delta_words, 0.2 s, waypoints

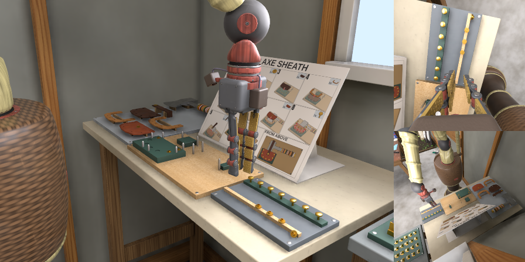R 87 290 661, -1 100 0, -67 0 -74, 21. Base. Camera 371, 0 32 95, 100 0 0

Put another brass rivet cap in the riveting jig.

R right 24 down 11 near 32 cw 9
